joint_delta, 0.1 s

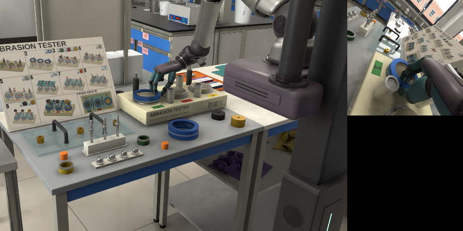R joints 3 69 -12 83 -97 -65 33, 577 69 91, 8 27 -96, 24 93 29, 11, tips 15 33 124, 24 60 125, 7 59 125, -10 43 56, -22 42 51. Torso joints 869. Base. Camera -577 876 584, 73 -56 -39, -59 -81 6

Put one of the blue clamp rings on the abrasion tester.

R479482488511491522519505t500497500i500504500m500504500r500500500l501499501 B500500500
